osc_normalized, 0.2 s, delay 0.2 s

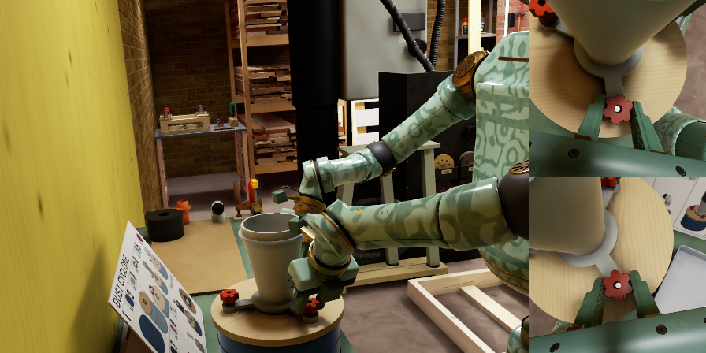R 517 -150 986, 42 33 -85, 60 -80 -1, 32. L 516 11 986, 13 -52 -85, -97 -23 -1, 32. Base. Camera 708 828 1436, -15 -96 -24, -98 16 -6

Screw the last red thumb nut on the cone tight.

[-0.003, -0.001, -0.007, -0.004, 0.000, -0.394, 0.53, 0.000, 0.000, 0.000, 0.000, 0.000, 0.000, 0.53, 0.000, 0.000, 0.000]
